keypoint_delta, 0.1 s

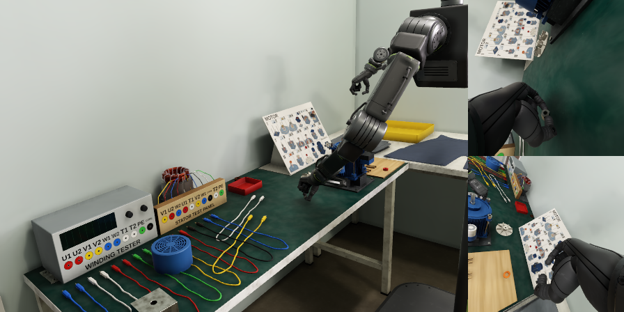R 571 304 1805, 0 100 0, -100 0 5, 10, tips 14 23 90, 15 56 92, 5 36 62, -9 34 56, -18 32 50. L 226 614 1359, -44 90 0, 10 5 -99, 4, tips 15 -26 90, 15 -48 92, 6 -37 53, -8 -34 48, -18 -34 43. Base. Camera 627, -2 29 96, 100 8 0

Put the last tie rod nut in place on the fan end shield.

R500500500t500499500i499500500m500500500r500500500l500500500 L520513502458474502459474493t501494497i501507497m500500500r500500501l500500500 B500500500
